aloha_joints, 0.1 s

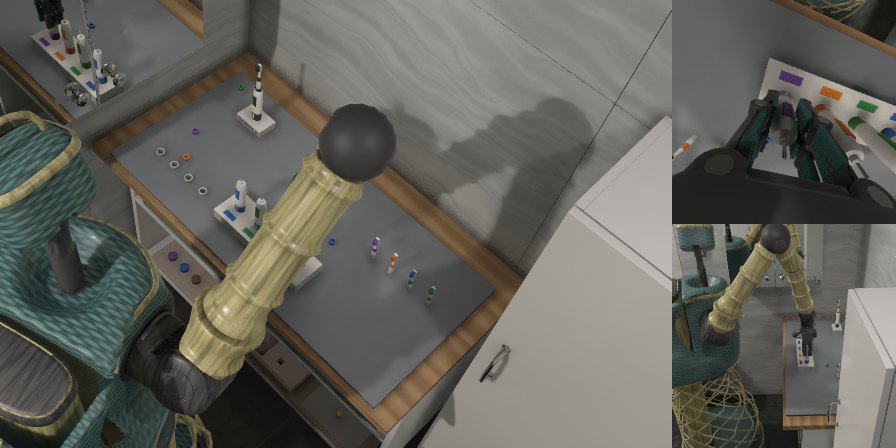R joints 151 14 10 134 136 25 56, 531 -207 116, 1 0 -100, 23 97 0, 24. Torso joints 577. Base. Camera -406 -568 1688, 54 17 -82, 47 -88 13
[2.638, 0.240, 0.166, 2.336, 2.381, 0.429, 0.980, 0.21, 0.577, 0.000, 0.000, 0.000]

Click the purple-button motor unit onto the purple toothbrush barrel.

[2.630, 0.241, 0.163, 2.337, 2.376, 0.422, 0.981, 0.00, 0.575, 0.000, 0.000, 0.001]
